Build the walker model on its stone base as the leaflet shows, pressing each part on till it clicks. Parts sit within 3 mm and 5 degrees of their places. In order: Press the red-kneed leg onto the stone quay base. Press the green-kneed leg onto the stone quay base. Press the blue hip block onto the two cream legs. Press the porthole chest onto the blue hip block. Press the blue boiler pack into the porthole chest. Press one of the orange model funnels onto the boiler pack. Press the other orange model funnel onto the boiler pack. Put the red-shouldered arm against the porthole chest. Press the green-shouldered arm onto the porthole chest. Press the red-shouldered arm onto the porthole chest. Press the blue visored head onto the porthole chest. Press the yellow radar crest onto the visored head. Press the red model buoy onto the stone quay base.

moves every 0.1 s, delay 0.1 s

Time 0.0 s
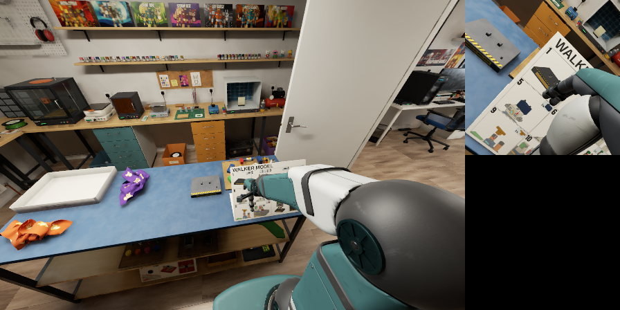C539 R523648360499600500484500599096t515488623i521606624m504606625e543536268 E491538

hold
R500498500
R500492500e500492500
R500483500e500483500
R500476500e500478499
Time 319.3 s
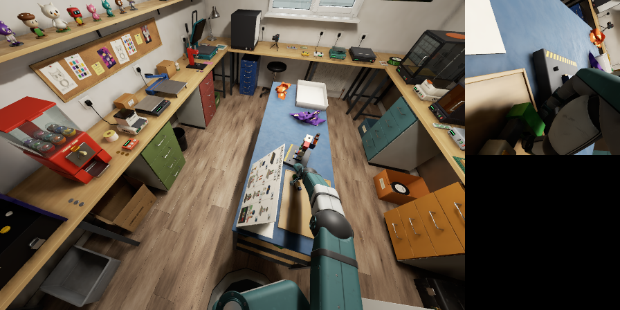C553 R609714378535594503490501599014t515526624i515566625m506544574e572617277 E577552

Rt500504500i500495500
Rt500504500i500495500
Rt500504500i500500499
Rt500501500i500498499m500500499
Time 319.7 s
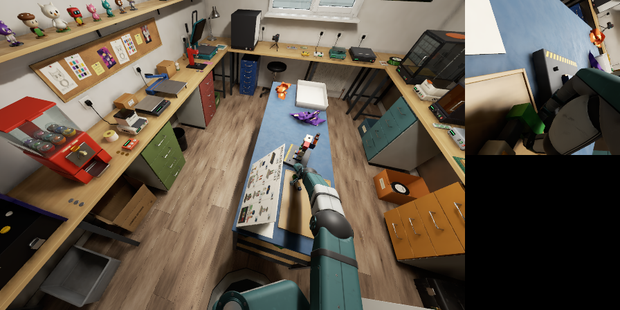C553 R609714378535594503490501599010t515529624i515563626m506544574e572617277 E577552

Rm500500498
hold
Rm500500498
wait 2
R502500499500505504500
R505499499500511509500
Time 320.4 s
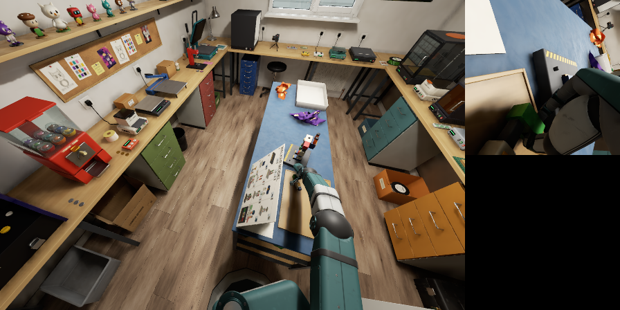C553 R609714378535594503490501600010t515529625i515563625m507544572e572617277 E577552

R509499499500516512500
R510499498501519514500
R511499497502521515500
R511499496503522515500
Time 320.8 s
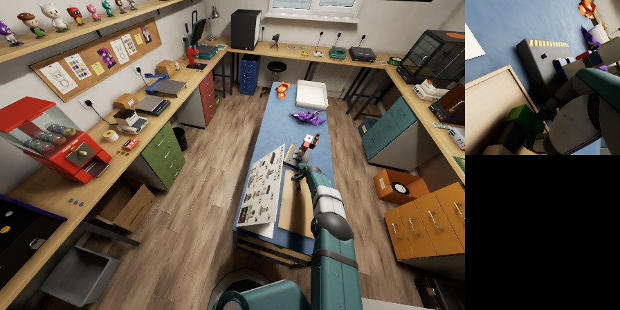C553 R612714377517599497514500599010t515528625i515563625m507544572e574620276 E577552

R511500495504523515500
R511500493506523514500
R510500492507523514500
R509499491508523513500
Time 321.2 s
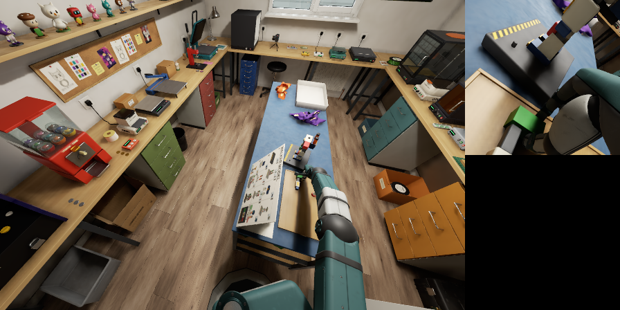C553 R615714375495600502546500589010t515528625i515563625m507544572e577620275 E577552

R508500490509522513500
R507500490511522512500
R506501489512522512500
R505501489513521512500
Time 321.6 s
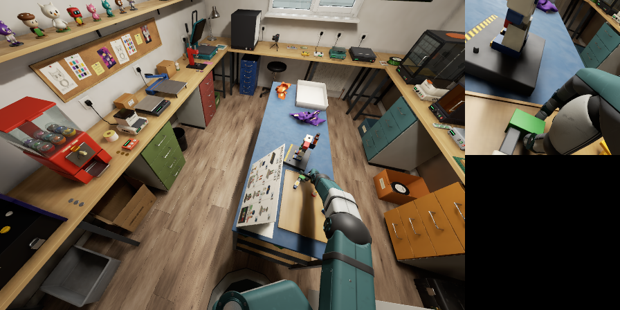C553 R618714372480596520572500570010t515528625i515563625m507544572e580614274 E577552

R504501489515520511500
R503502489517519511500
R502502489519518510500
R502503489520516509500
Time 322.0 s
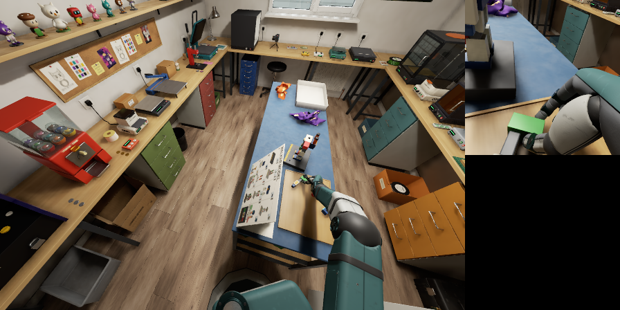C553 R619715368474584547588501547010t515528625i515563625m507544572e581608273 E577552

R501503491519513508500
R500503493518511507500
R499503494516508506500
R499502495514506504500
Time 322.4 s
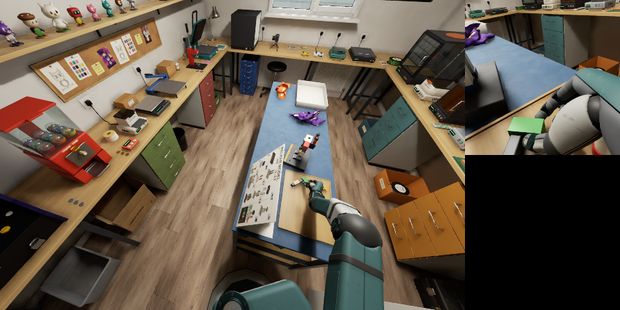C553 R619715366477565572595501530010t515528625i515563625m507544572e582610273 E577552

R500501497508503502500
R500501499503501501500
hold
hold
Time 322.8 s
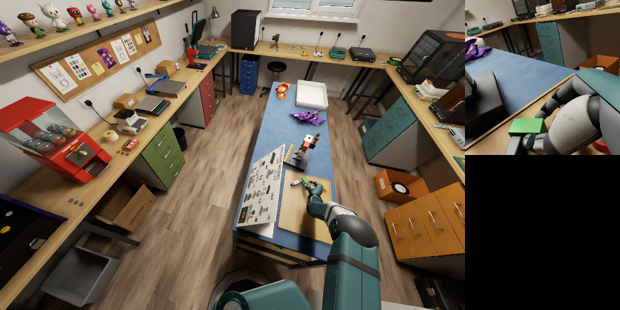C553 R619715365478557579596501526010t515528625i515563625m507544572e582613273 E577552

Ri500499500
Rt500501500
Rt500499500i500501500
Rt500496500i500503500
Rt500494500i500506500
Rt500492500i500510500m500500501
Rt501495500i500508500m500500502
hold
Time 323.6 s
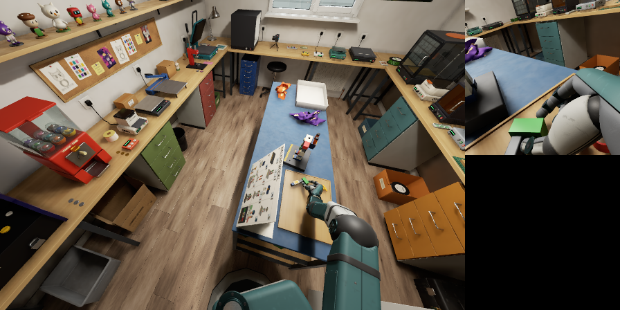C553 R619715365478557579596501526021t514521625i515571625m507544572e582613273 E577552

Ri500501500
hold
hold
Rm500500501
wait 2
R500490496499499498500
R499482492497498495500
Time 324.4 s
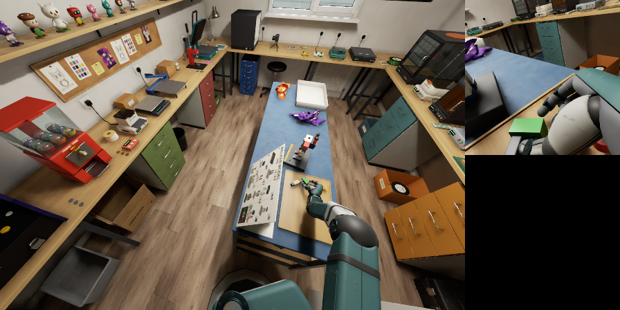C553 R619715365478557579596501527024t515520625i515573625m507544574e582613273 E577552

R497481493494494490500
R494487496490490484500
R492491500487487481500
R491492502487485479500
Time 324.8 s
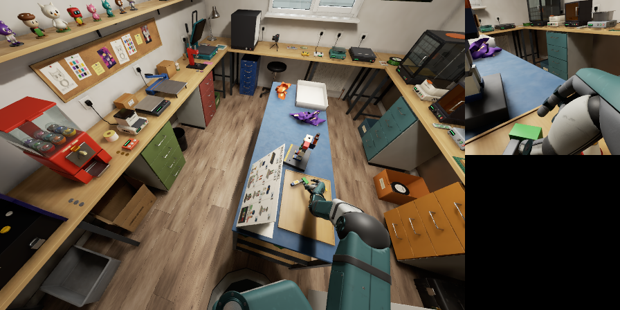C553 R618708362481569570592487537024t515520625i515573625m507544574e582604272 E577552

R490493502487484479500
R490494502487484479500
R490495503487484479500
R490496503487484479500
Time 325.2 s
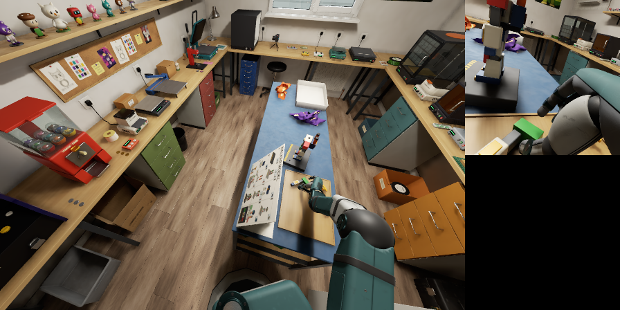C553 R615706362491585553574471560024t515520625i515573625m507544574e580599272 E577552

R489498503488484480500
R489498503488483480500
R490499503488483479500
R490499503489483479500
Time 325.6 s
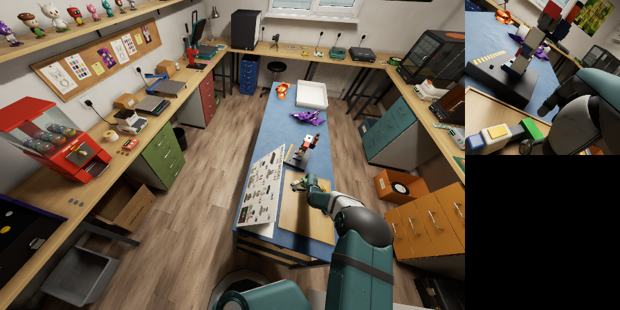C553 R611706363507593536547465581024t515520625i515573625m507544574e577596272 E577552

R490500503489483480500
R490500503489482480500
R490501503489482479500
R490502503490482480500
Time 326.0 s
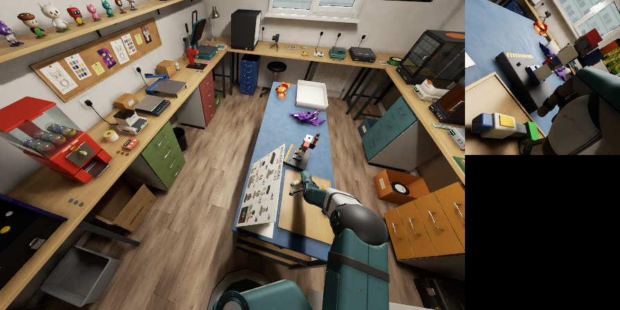C553 R608706364527593526514470594024t515520625i515573625m507544574e574594273 E577552

R490504503490482480500
R491505502490482480500
R492506502491482480500
R492507502491483482500
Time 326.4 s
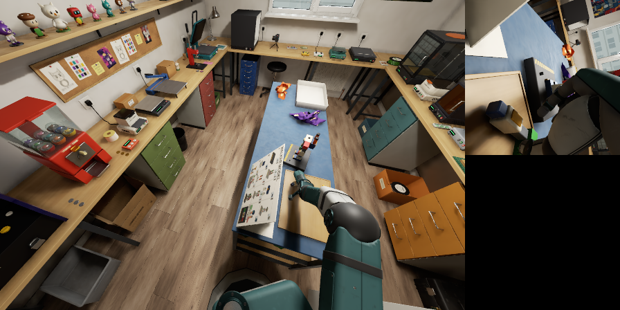C553 R605707365547585523482484597024t515520625i515573625m507544574e571595274 E577552

R494509502492485484500
R496511502494488487500
R500514503497493492500
R503515503
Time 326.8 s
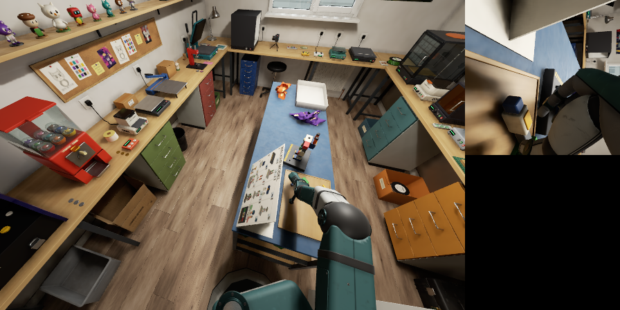C553 R604711366560576526461500592024t515520625i515573625m507544574e570598276 E577552

R503510502
hold
hold
hold
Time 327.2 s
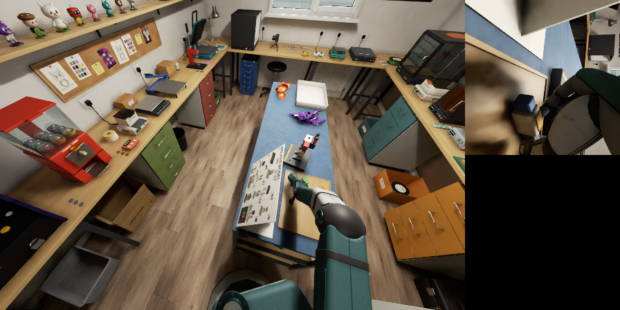C553 R604715366561575526460501592024t515520625i515573625m507544574e570602277 E577552

R500500500t500506500i500495500
hold
Rt500506500i500495500
Rt500505500i500495500
Rt500505500i500495500
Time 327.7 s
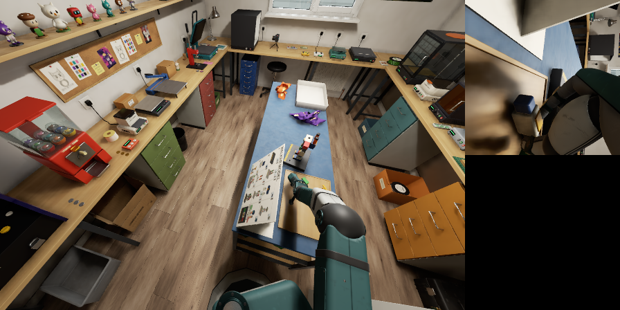C553 R604715367561575526460500592016t516525625i515569625m507544574e570602277 E577552

Rt500505500i500495500
Rt499505500i500495500
Rt499500500
Rt500502499i500497499m500500499
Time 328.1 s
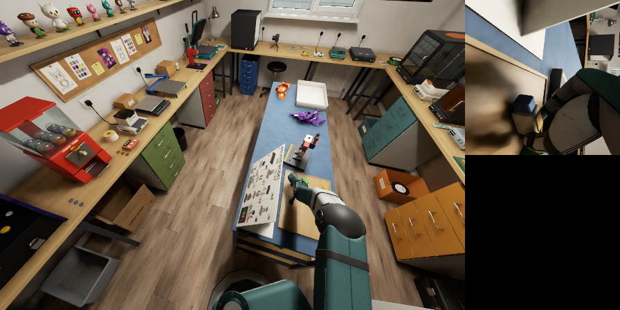C553 R604715367561575526460500592009t515530625i515564626m507544574e570602277 E577552

Ri500498499m500500498
Rt500504499m500500497
Rt500503499
hold
R500500500500501501500
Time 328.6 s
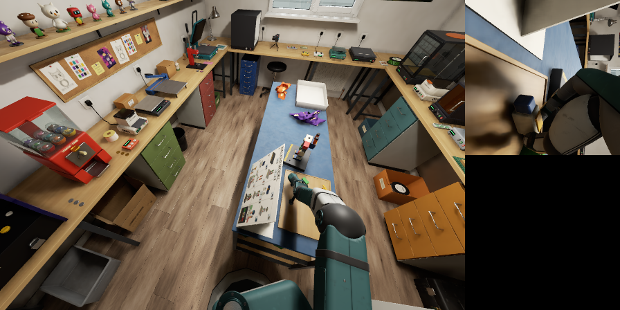C553 R604715367561575526460500592009t515530625i515564626m507544572e570602277 E577552

R501499501498504505500
R502498502496507510500
R503498502495511515500
R504498503495515518500
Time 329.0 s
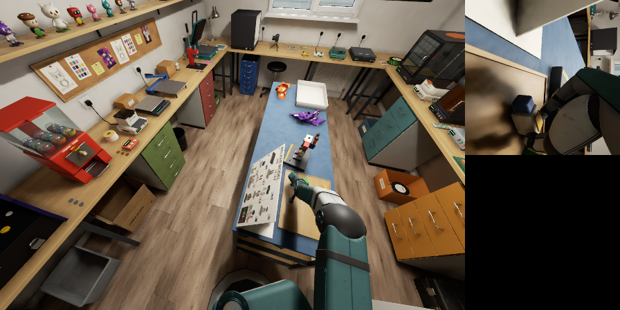C553 R605715367557580521465500594009t515530624i515564626m507544572e570602277 E577552

R505498503495518519500
R505498503496519519500
R505498502498520518500
R505499502500521518500
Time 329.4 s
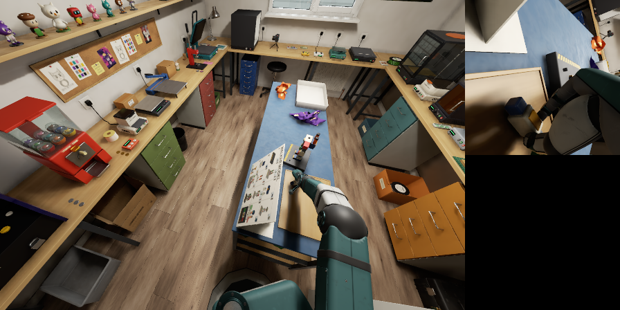C553 R606715367536593503489501599009t515530624i515564626m507544572e572604276 E577552

R506499502501522517500
R506499501502522516500
R506500500504523516500
R506500499505523515500
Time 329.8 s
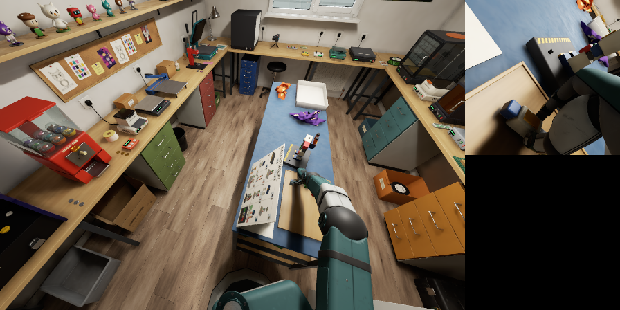C553 R607714368512599496520501598009t515530624i515564626m507544572e574607276 E577552

R506500498506522514500
R505500498507522514500
R505500497509522514500
R505500496510522513500
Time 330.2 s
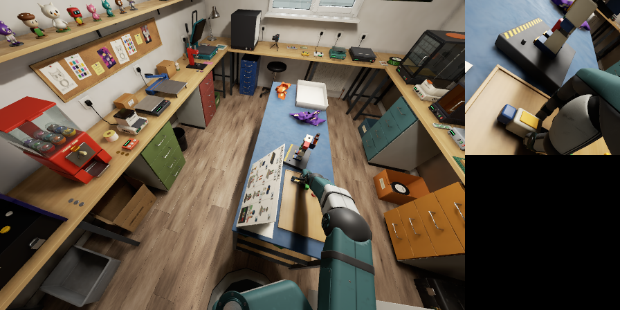C553 R608714368491599504550501586009t515530624i515564626m507544572e576607275 E577552

R505501496510520512500
R504501497510517510500
R502500497509514508500
R502500497507510506500
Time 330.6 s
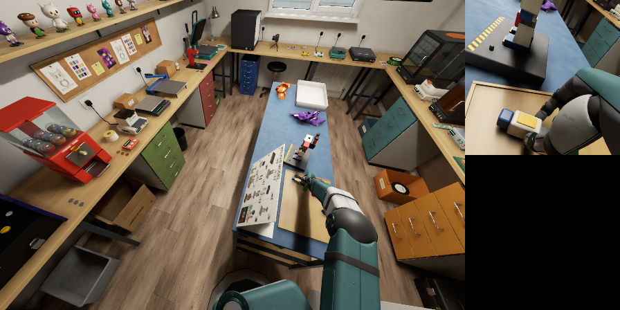C553 R609715367477595523573501568009t515530624i515564626m507544572e577605274 E577552

R501500498504506504500
hold
hold
R500500501497495497500
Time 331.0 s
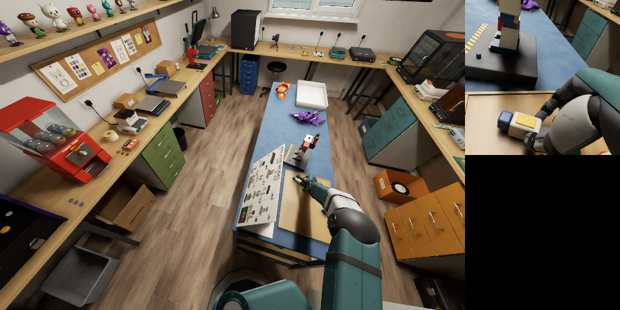C553 R610715367474591532580501561009t515530624i515564626m507544572e578604274 E577552

R499500502494491494500
R498499502493490494500
R498499501494491495500
R499499501496494496500
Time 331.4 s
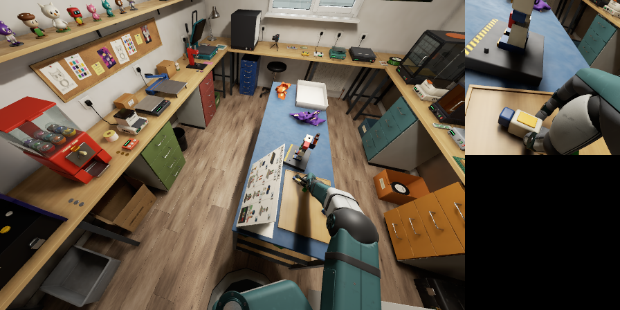C553 R609715367477594524573501568009t515530624i515564626m507544572e577605274 E577552

hold
hold
R499500500500500500500
Rt501504499i500496499
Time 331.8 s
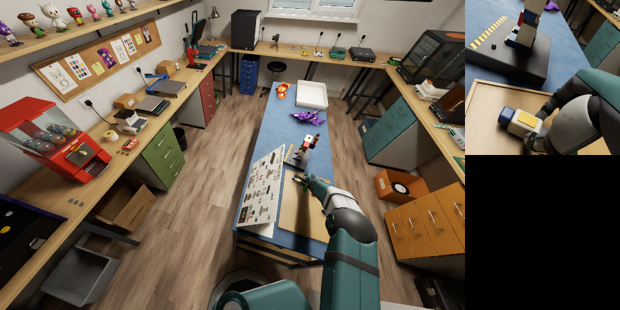C553 R609715367479596519569501572009t515530624i515564626m507544572e577605274 E577552

Rt501508498i501492498m500500498
R500499499t502512497i502488496m500500497
R500497499m500500497
R501493500m500500497
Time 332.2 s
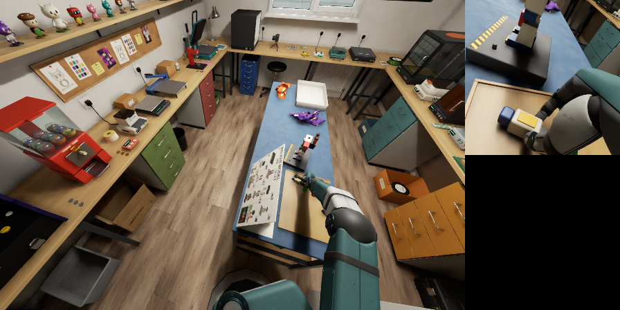C553 R609715367479596519569501572008t515530624i515563625m507544570e577605274 E577552

R501489500t501512497m500500497
R500487500m500500497
R500486500
R500486500m500500497
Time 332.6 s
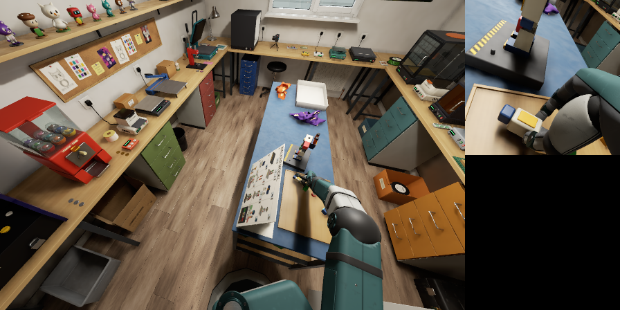C553 R609711367479596519569501572008t516530624i515562625m507544566e577602274 E577552

R500491499
R500496500
Rm500501499
hold
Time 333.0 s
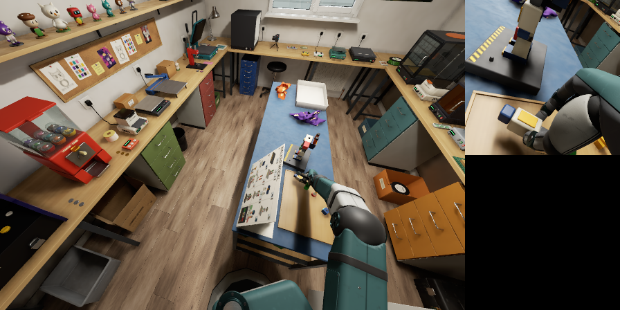C553 R609707367479596519569501572008t516531624i515563625m507544564e577599273 E577552

R500498500
R499487500
R498474500
R495460499500498499500
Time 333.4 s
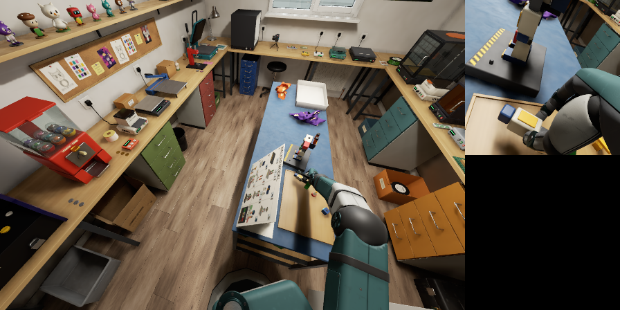C553 R609704367479596519569501572008t516531624i515563625m507545563e576597273 E577552

R491451498500496498500
R487445498500493495500
R483443498500489492500
R478442497500485489500
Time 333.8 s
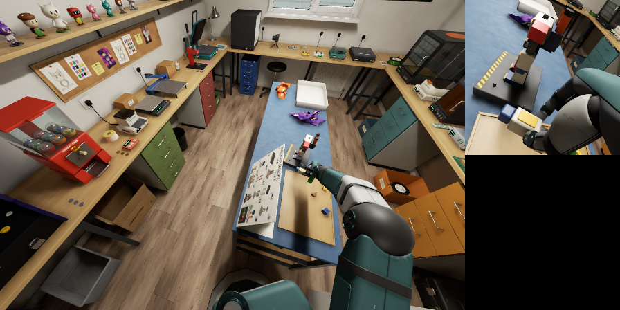C553 R605683367483597518564497577008t516531624i515563625m507545563e573582269 E577552

R474443496501483487500
R471445495501480484500
R469448494501479482500
R468453493502478481500
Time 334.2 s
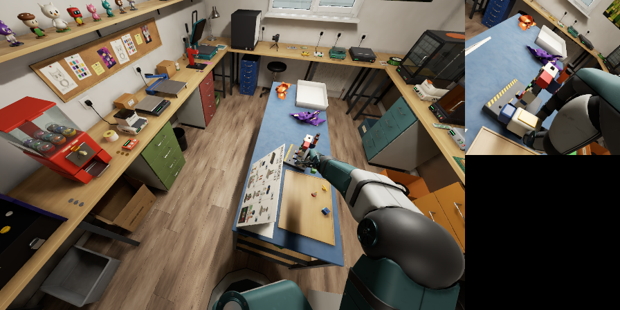C553 R595660365499598518540484590008t516531624i515563625m507545563e566565260 E577552

R468457492502479480500
R468462491502479480500
R468466491502479479500
R470470490503480479500
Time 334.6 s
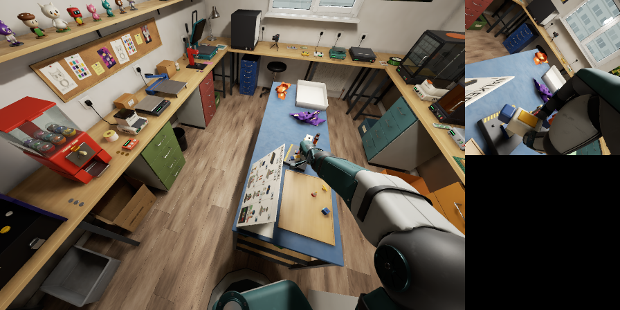C553 R583643361521595524505474597008t516531624i515563625m507545563e558552250 E577552

R471473490503481478500
R472476489504481478500t500512497
R473479489504482478500
R474483489504483477500
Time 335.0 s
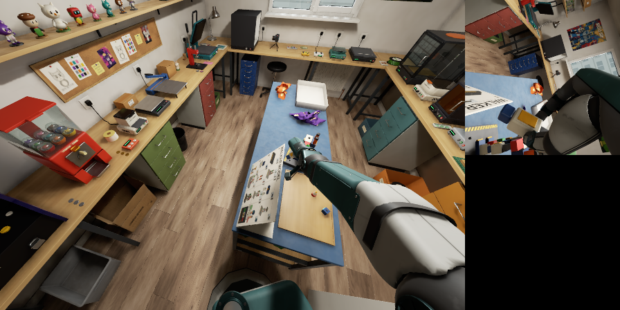C553 R573631357541583538469473591008t516531624i515563625m507545563e552544241 E577552

R476486489505483477500
R478489489505484476500
R480491489506485476500
R483494490506487476500
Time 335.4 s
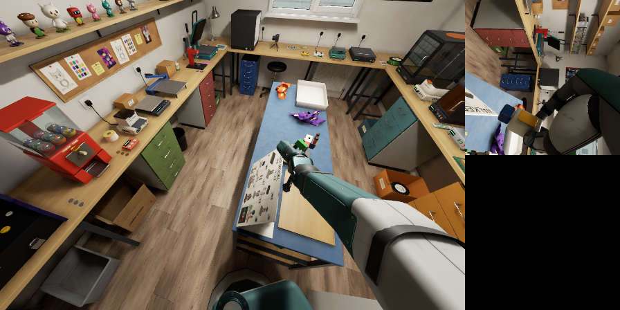C553 R564625353555562555441483579008t516531624i515563625m507545563e548540234 E577552

R485497492506488477500
R490499494506490479500
R493501496505493483500
R497501498503496490500
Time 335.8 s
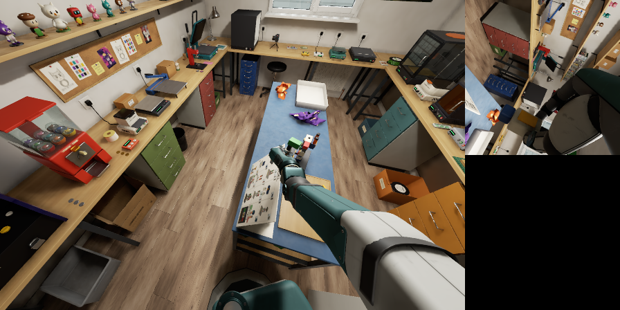C553 R559623351562538569426498567008t516531624i515563625m507545563e546539232 E577552

R499501499
hold
Rt499511497
hold
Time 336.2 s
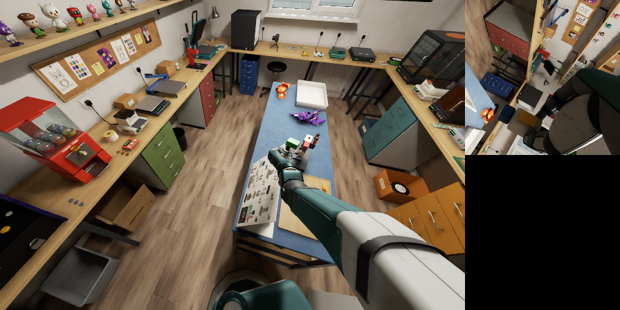C553 R558623351562533571425501566008t516531624i515563625m507545563e545540233 E577552

B498500497
B495500493
B491500487
B488500482
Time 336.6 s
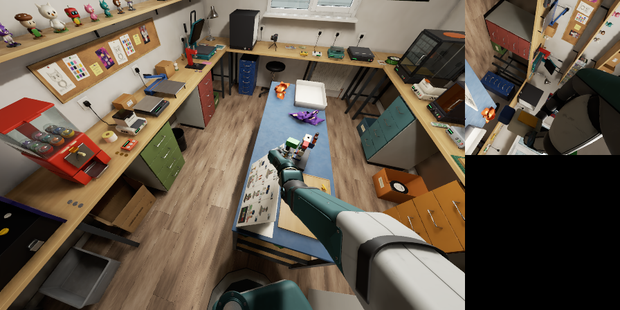C553 R558623351562533571425501566008t515531624i515563625m507545563e545540233 E577552

B484500476
R501499499 B481501471
B477501466
B473501462
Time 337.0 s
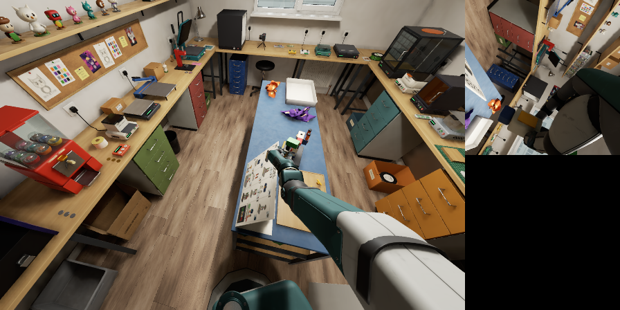C553 R558623350562533571425501566008t515531624i515563625m507545563e546540233 E577552

R500500500 B470501458
B467501453
B464502448
B461502443
